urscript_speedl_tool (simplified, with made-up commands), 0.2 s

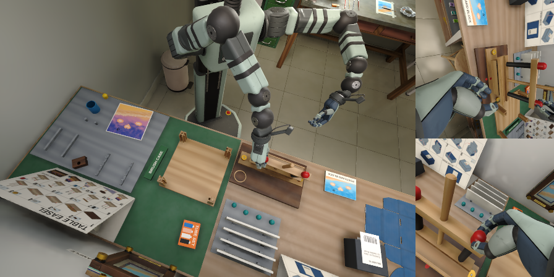R 245 724 247, 42 90 7, -36 24 -90, 18, tips 13 23 104, 19 53 105, 7 53 104, -9 36 47. L 479 718 416, -88 4 -48, -20 -93 30, 20, tips 12 -23 105, 18 -55 105, 3 -55 105, -10 -56 102. Base. Camera 962, 3 91 42, 100 -3 0

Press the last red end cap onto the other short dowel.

right: speedl(in_tool([0.000, 0.000, 0.000, 0.00, 0.00, 0.00]), a=5)
right: rq_move(247)
right: set_thumb([0.003, 0.008, -0.009])
right: set_index([0.004, 0.006, 0.001])
right: set_middle([0.000, 0.000, 0.000])
right: set_ring([0.000, 0.000, 0.000])
left: speedl(in_tool([0.000, 0.000, 0.000, 0.00, 0.00, 0.00]), a=5)
left: rq_move(194)
left: set_thumb([0.000, 0.000, 0.000])
left: set_index([0.000, 0.000, 0.000])
left: set_middle([0.000, 0.000, 0.000])
left: set_ring([0.000, 0.000, 0.000])
set_base([0.000, 0.000, 0.00])
